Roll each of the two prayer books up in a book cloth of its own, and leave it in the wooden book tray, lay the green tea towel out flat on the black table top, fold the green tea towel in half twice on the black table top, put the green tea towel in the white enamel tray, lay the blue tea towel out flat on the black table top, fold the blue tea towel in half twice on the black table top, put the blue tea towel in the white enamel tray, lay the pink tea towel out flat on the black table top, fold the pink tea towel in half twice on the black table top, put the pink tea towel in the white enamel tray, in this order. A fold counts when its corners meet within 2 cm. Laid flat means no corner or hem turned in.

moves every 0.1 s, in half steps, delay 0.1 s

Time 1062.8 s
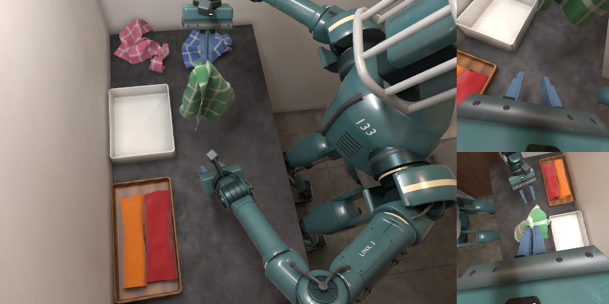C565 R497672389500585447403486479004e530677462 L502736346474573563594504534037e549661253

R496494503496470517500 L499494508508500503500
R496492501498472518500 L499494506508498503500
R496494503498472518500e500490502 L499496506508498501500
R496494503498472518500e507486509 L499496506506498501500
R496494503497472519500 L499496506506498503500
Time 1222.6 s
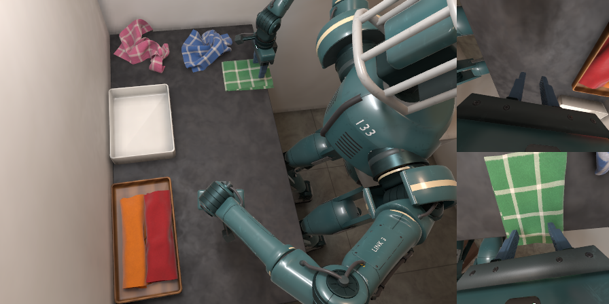C565 R543757451497600494473505596059e586650487 L512733319513595528401513501030e553650254

R505492503495482507500
R505494503495480507500
R507494505495478509500
R507494505495476511500
R507494505496474513500
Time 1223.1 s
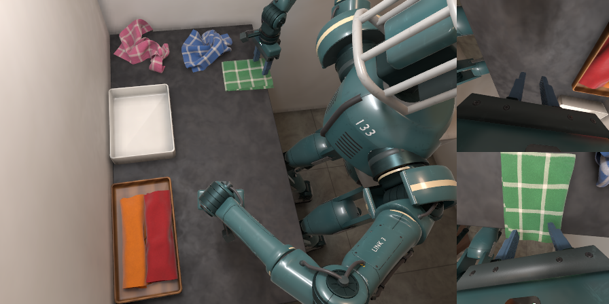C565 R545755452492599488454506589059e589643485 L512733319513595528401514501030e553650254

R507496505496474513500
R509496505496472515500
R509496505496470515500
R511496505498470516500
R511496505498470516500
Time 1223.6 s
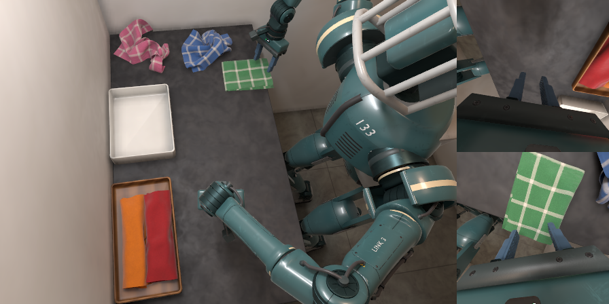C565 R547754453481596481430500571059e592638482 L512733319513595528401514501030e553650254

R509496505500470516500
R509498505502472518500
R510500503502472518500
R510498503502472518500
R508498503504474518500
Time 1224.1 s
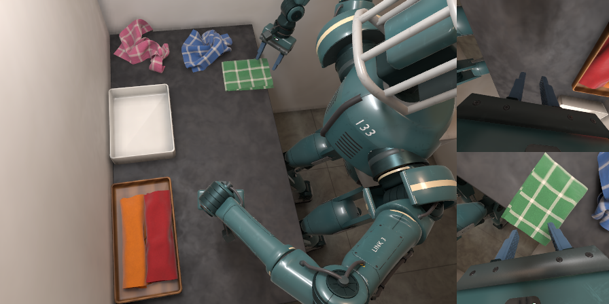C565 R550753454471593476415486550059e598637481 L512733319513595528401514501030e553650254

R506500501504476516500
R506502501506478515500
R508502501508478515500
R508502499510476517500e504498497
R506502501510476517500e473486498
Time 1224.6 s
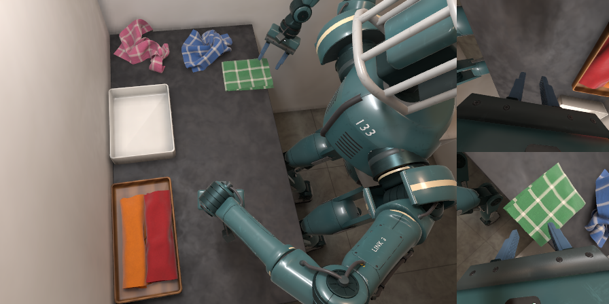C565 R551754455463590476410471532059e604638481 L512733319513595528401514501030e553650254

R508504501512478514500e433476495
R508506499512478516500e431482497
R508508499514478516500
R508508499514480516500
R508508499516482514500
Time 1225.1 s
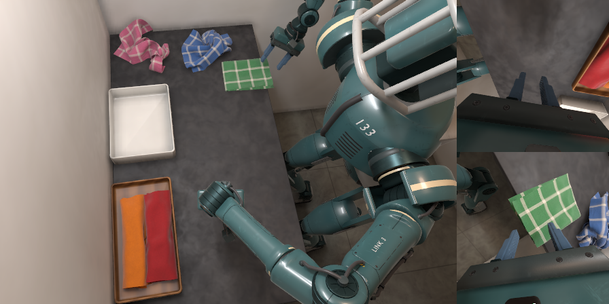C565 R553755454455586478411455508059e591636481 L512733319513595528401513501030e552650254

R506508499514484514500
R506508497512486514500
R506508499510488515500e481520509
R506508499508492513500
R506508499506496513500
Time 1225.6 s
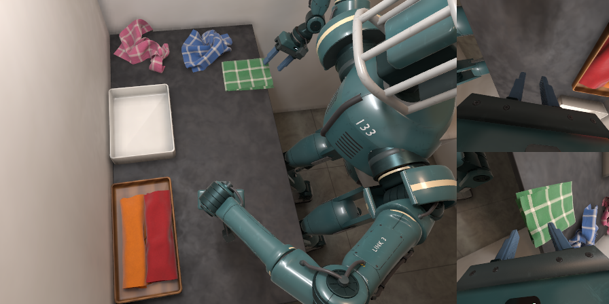C565 R555758454446582481418444493059e587640483 L512733319513595528401514501030e552650254

R506506497504500514500
R508506497502502514500
R506506499500502514500
R506506499500502516500
R506506499500502518500
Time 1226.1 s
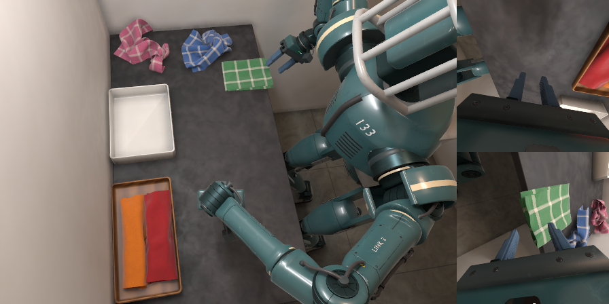C565 R557759454435574483426433492059e586648487 L512733319513595528401513501030e552650254

R506506499501502520500
R506506499501500520500
R508506499499500520500
R508506499499502522500
R506508499499504522500
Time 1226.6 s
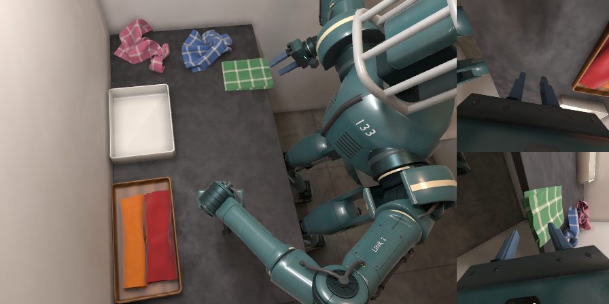C565 R559761454421560484441420493059e584661490 L512733319513595528401513501030e552650254

R504508499499502522500
R506506499499502520500
R506506499501502520500
R506506499501502520500
R504506499499502520500
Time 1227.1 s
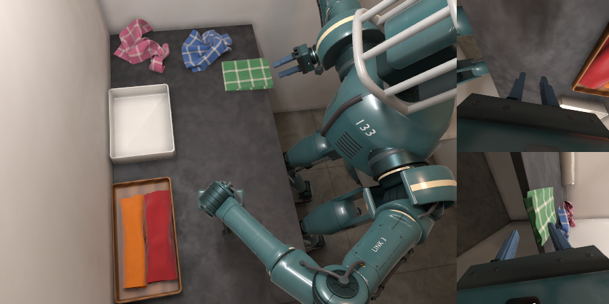C565 R560763453411543485458410495059e582676492 L512733319513595528401513501030e552650254

R504504499498502518500
R504504499500500516500
R504504499500500516500
R504504499498502514500
R504504497498502512500
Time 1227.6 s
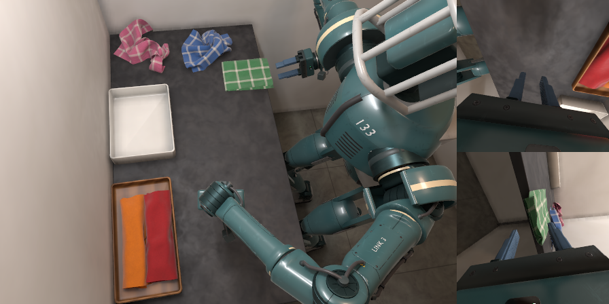C565 R561764453405528486473404496059e581688490 L512733319513595528401514501030e552650254

R502502498499500510500
R502502500501500508500
hold
hold
hold
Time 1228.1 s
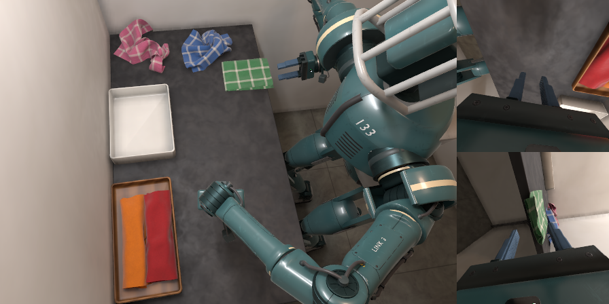C565 R562764453403522486478402497059e581692490 L512733319513595528401513501030e552650254

R494500501
R490500499498500502500
R486500498499500504500
R481500497499500504497
R479500497501500504500
R479498497501500504496
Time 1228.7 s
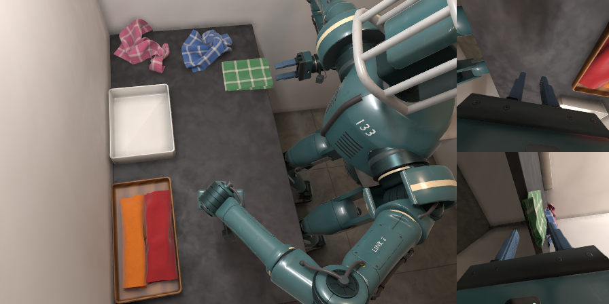C565 R557764453403519486481402497056e581692489 L512733319513595528401514501030e552650254

R477498497499500504500
R477500497499500504500
R481500497499500504500
R483498496499500504497
R486498498501500504500
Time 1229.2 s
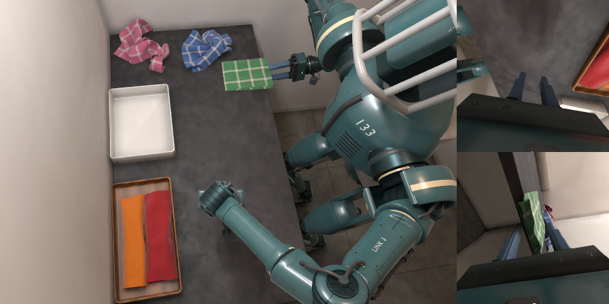C565 R552764452402515486485401499052e580692489 L512733319513595528401513501030e552650254

R490498499500500502495
R492498499
R494496499500500500495
R498494500
R498494500500500500494
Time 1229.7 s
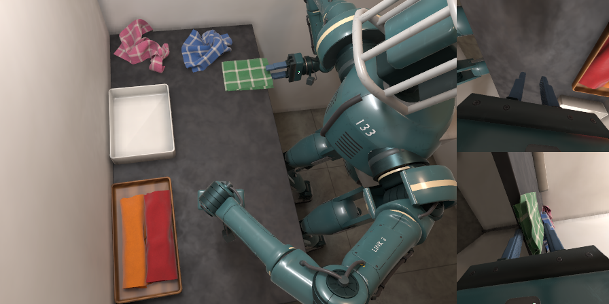C565 R550763452402514486486401498042e580691490 L512733319513595528401514501030e552650254

R500494500
R500494500500500500495
R502496500
R502496500500500500494
R502496500
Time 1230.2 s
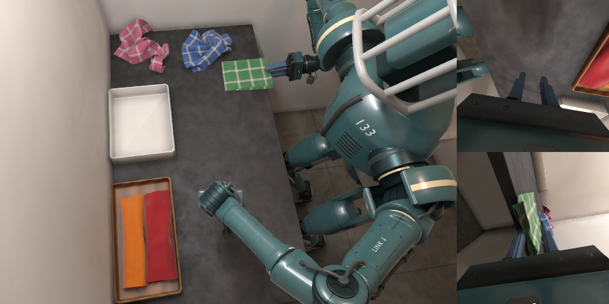C565 R550762451402514486486401498027e580690490 L512733319513595528401514501030e552650254

R502496500
hold
hold
R500500500500500500495
hold
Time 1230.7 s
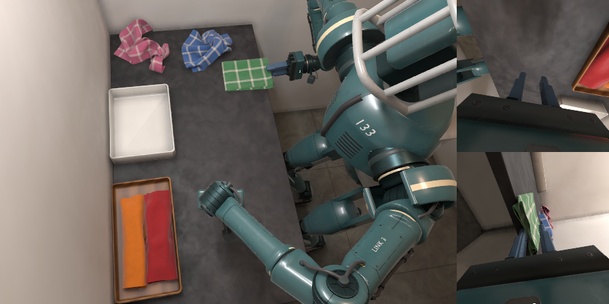C565 R550761451402514486486401498020e580690490 L512733319513595528401514501030e552650254

R500500500500500500494
hold
R500502500500500500486
R500504500
R498506500
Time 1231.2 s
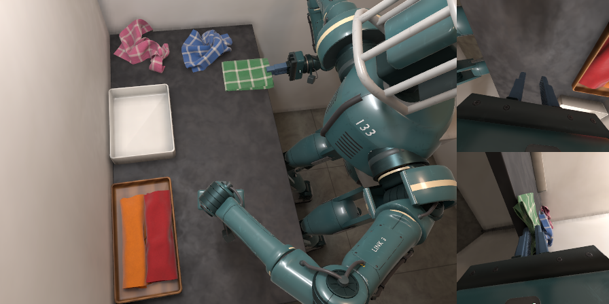C565 R550761451402514486486401498004e580690490 L512733319513595528401513501030e552650254

hold
R500504500
hold
hold
hold
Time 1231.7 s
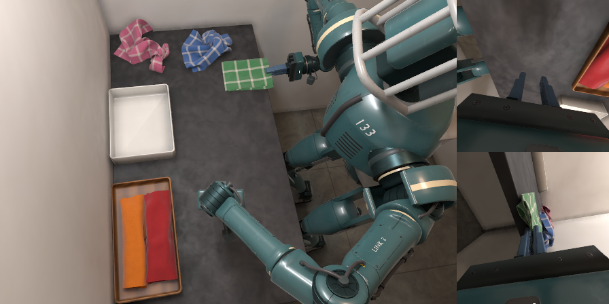C565 R550762452402514486486401498004e580691490 L512733319513595528401514501030e552650254

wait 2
R500498500501500494500
R498496500502500488500
R498494500502498484500
R498494500502498482500
R498494500503500477500
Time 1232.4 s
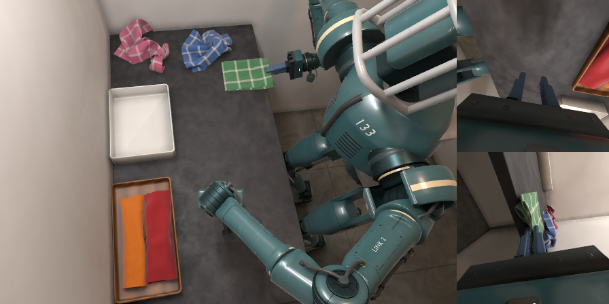C565 R550761452405527486473404496004e581683491 L512733319513595528401514501030e552650254

R498494498503500475500
R498494500503498475500
R498496500503498475500
R498496500502498473500
R498494500502498473500
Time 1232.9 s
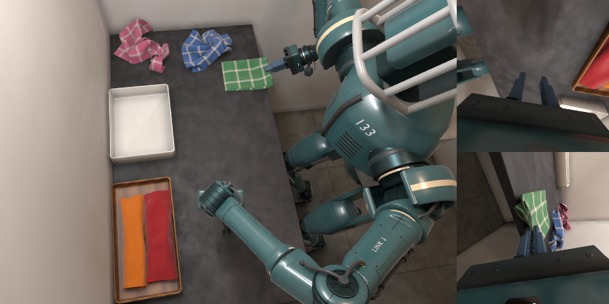C565 R549760451414550486451413493004e583668491 L512733319513595528401514501030e552650254

R498494500503500475500e519444493
R498496500503500475500
R498496500502498473500
R496496501502498471500
R496496501502498469500
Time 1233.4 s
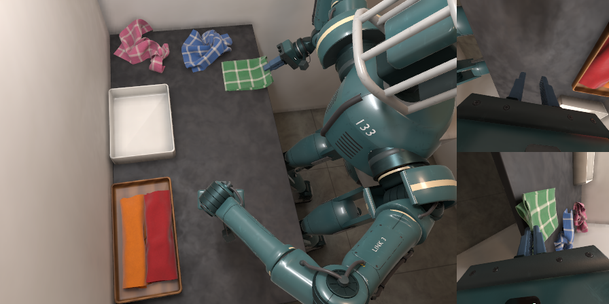C565 R548758451427567486433426491004e588653489 L512733319513595528401513501030e552650254

R496498503500498470500
R496498503500498472500
R496496501500498472500
R496496501500498472500
R496496501501498476500
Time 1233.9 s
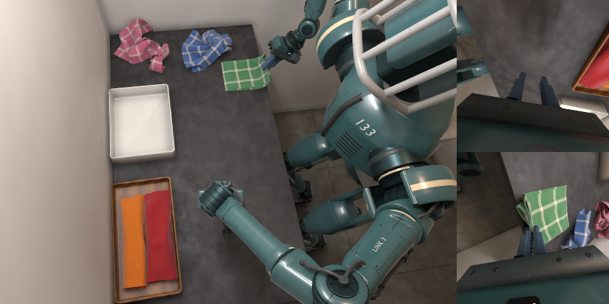C565 R547757451451586486415449489004e587641484 L512733319513595528401513501030e552650254

R496498501501500478500
R496498501501500480500
R496498503502498484500
R498498502501498490500e470484484
R500500500499500494500
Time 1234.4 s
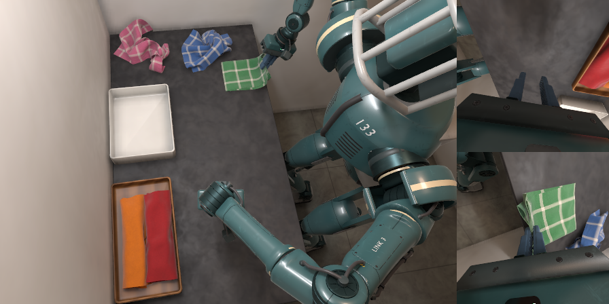C565 R547757451464592486408462488004e577635479 L512733319513595528401513501030e552650254

hold
hold
hold
hold
Re492498497
Re477494491
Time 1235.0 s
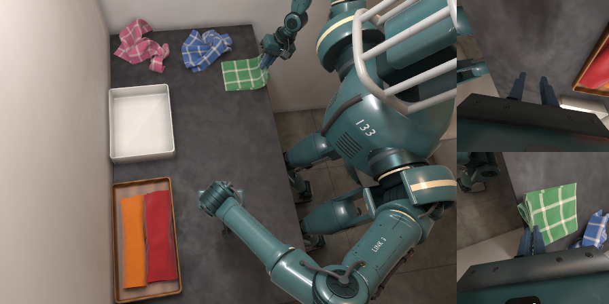C565 R547757451464592486408463488004e576634478 L512733319513595528401513501030e552650254

R498498502e464492485
Re455492480
Re450494477
Re446496473
Re441498470
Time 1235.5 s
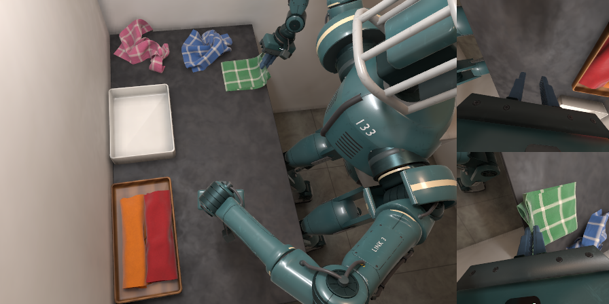C565 R546757452465592486408463488004e563632473 L512733319513595528401513501030e552650254

R500498500e437500464
Re434504459
Re429510453
R500500502e426516450
Re426522446
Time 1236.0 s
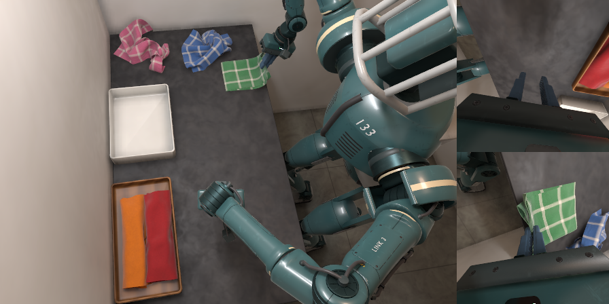C565 R547757451465592486408463488004e545634461 L512733319513595528401513501030e552650254

R498498500502500502500e430528443
Re454522460
R500500500
L500500500
hold
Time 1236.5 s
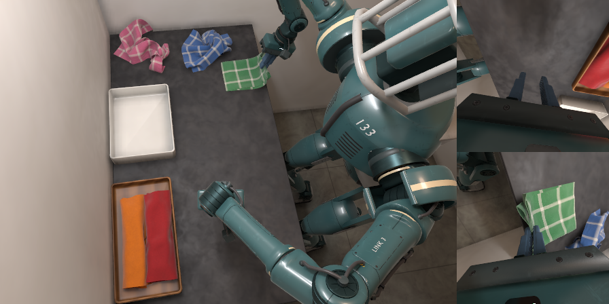C565 R547757451464592486408462487004e535638453 L512733319513595528401513501030e552650254

hold
R496494501499500496500e514482500
R492488499499502492500e531462502
R486484498501502490500e545452506
R483482496503500490500e552450509
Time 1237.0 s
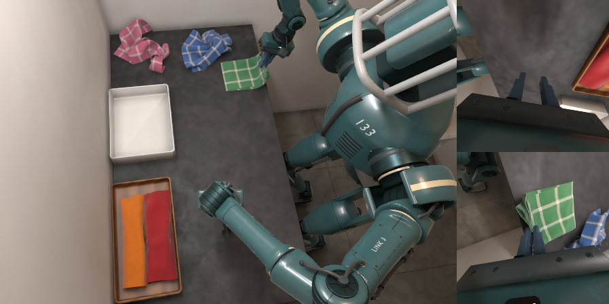C565 R545755451468594487406467488004e541632454 L512733319513595528401514501030e552650254

R483480496502500488500e558450508
R483478496500500486500e562454508
R479476497502500486500e566460513
R477474497502502486500e572470524
R479474497500502488500
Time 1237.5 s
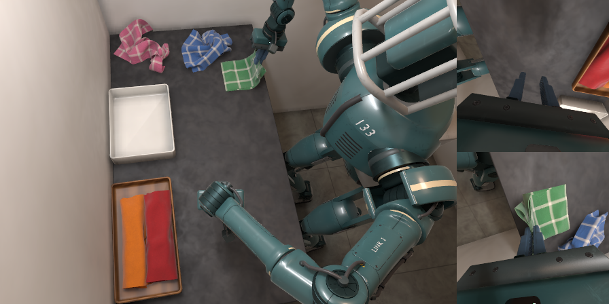C565 R539747450481598489403480488004e558620458 L512733319513595528401514501030e552650254

R480474499502502488500
R480474499503502490500
R479476497501502492500e553514535
R488486498e529512522
Re509504507
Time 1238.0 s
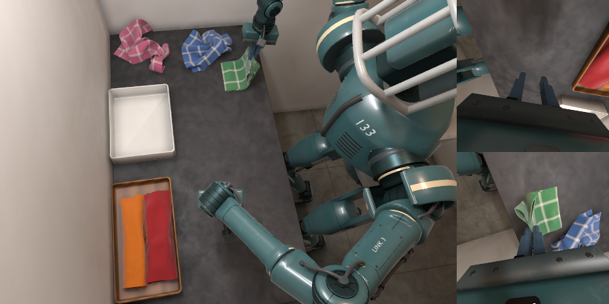C565 R534742450487599490402486490004e575622468 L512733319513595528401514501030e552650254

hold
hold
hold
hold
Re516512516
R500500498500500498500e533528534
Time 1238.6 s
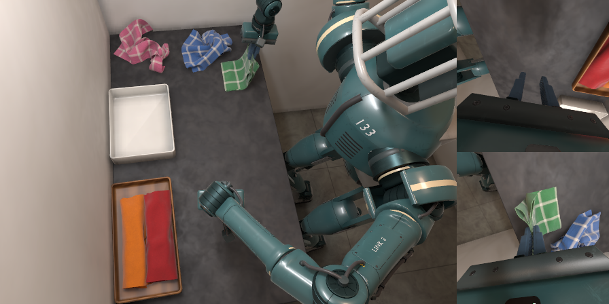C565 R534742450487599490401486490004e576623469 L512733319513595528401514501030e552650254

Re542536541
Re542540541
Re542544539
Re539548535
R500502498e537550531
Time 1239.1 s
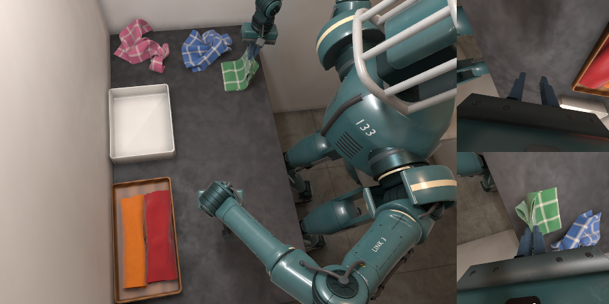C565 R534741450487599490401486490004e588634480 L512733319513595528401513501030e552650254

Re534550528
Re532550526
R500500500502498500500e527548522
R500500500e525548519
Re525546517
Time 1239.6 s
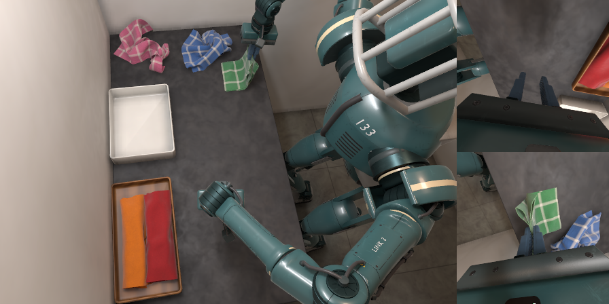C565 R534742450487599491401486489004e596647487 L512733319513595528401514501030e552650254

Re522544513
Re520542511
R500500498e520542511
Re513542508
Re513540506
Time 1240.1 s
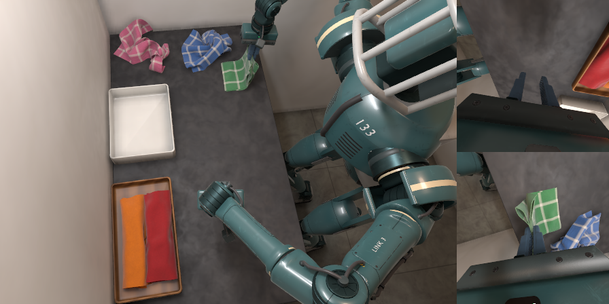C565 R534742450487599491401486490004e601659490 L512733319513595528401513501030e552650254

Re515540506
Re513536504
hold
hold
R500500500
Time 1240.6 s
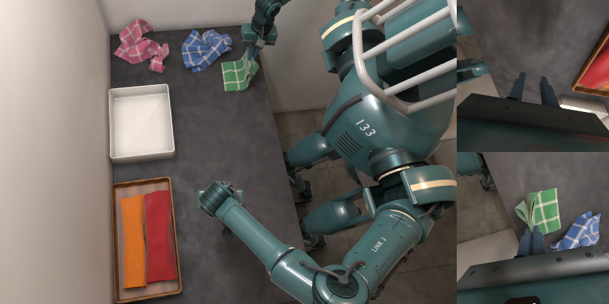C565 R534742450487599491401486490004e603666490 L512733319513595528401514501030e552650254

hold
hold
R496494499
R492488497500502498500
R488484498499504496500
R485480496
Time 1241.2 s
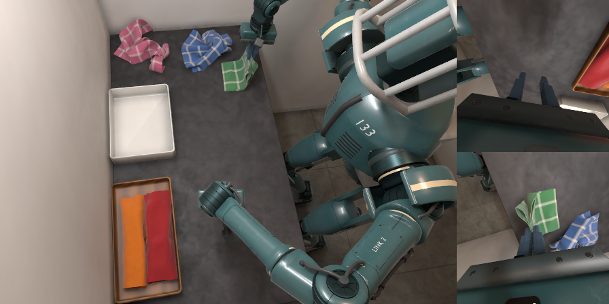C565 R532739449489599491401488492004e602666491 L512733319513595528401513501030e552650254

R483478496500504498500
R483476496501506496500
R481474495501506496500
R479472495501506496500
R479472495499506496500
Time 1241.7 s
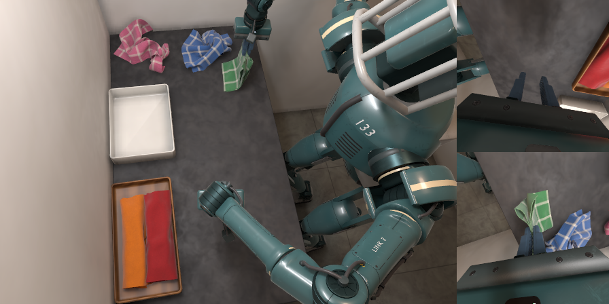C565 R528733448491599492401491496004e596668492 L512733319513595528401513501030e552650254

R479472495499506496500
R477470495501506496500
R477470493501508496500
R477472493501508496500
R475474493499508496500
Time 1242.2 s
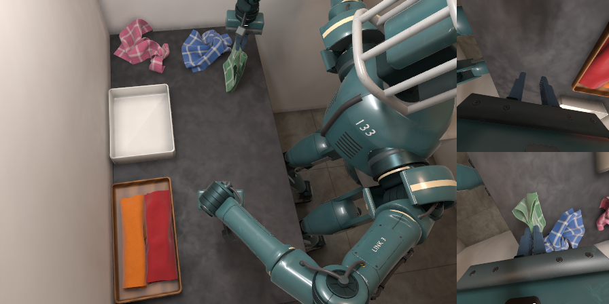C565 R522725446494600493400495502004e587671492 L512733319513595528401513501030e552650254

R475474491500508498500
R475476491502508498500
R475478491502510498500
R475482493500510498500
R477482491500510500500
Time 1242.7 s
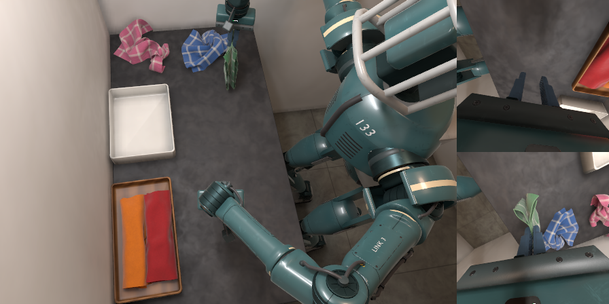C565 R515718444496600494401497511004e578674491 L512733319513595528401513501030e552650254

R476484489500510500500
R476484485500512500500
R475484483500514500500
R473484481500516500500
R473484479500518500500
